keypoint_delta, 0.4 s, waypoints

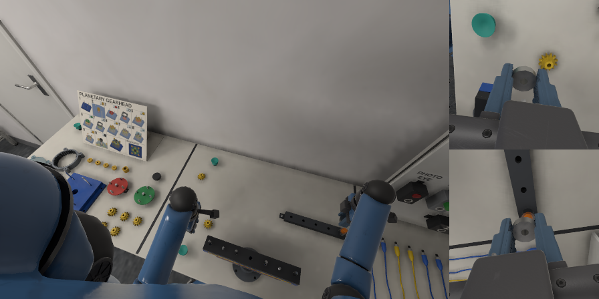R 449 767 268, 0 100 0, 30 0 95, 27. L -119 767 248, -1 100 0, 27 0 96, 28. Base. Camera 908, 0 78 62, 100 0 0

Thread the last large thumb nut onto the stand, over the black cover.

R499499499504500510498500491 L499500499497499490503499512 B500500500
